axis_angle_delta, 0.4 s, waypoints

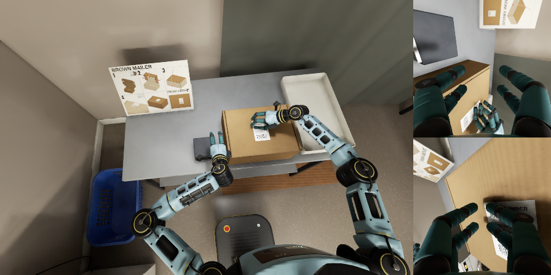R 664 -46 167, 21 66 -72, -22 -68 -70, 11, tips 18 -14 131, 19 13 131, -19 15 131, -19 -14 131. L 562 167 241, 82 0 -57, 57 0 82, 51, tips 19 34 131, 19 -33 131, -19 -34 131, -19 34 131. Base. Camera 257 218 1060, 37 -1 -93, -10 -99 -3

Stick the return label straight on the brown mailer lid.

right position: 0.4 -4.3 -0.1; rotation: -0.35 -0.79 -0.51 0.6; gripper: 1.2; thumb: 0.0 0.0 0.0; index: 0.0 0.0 0.0; middle: 0.0 0.6 0.2; ring: 0.0 0.0 0.0
left position: 0.0 0.1 -0.1; rotation: 0.47 0.58 0.66 0.1; gripper: 5.1; thumb: 0.0 0.0 0.0; index: 0.0 0.0 0.0; middle: 0.0 0.0 0.0; ring: 0.0 0.0 0.0
base: 0.0 0.0 0.0
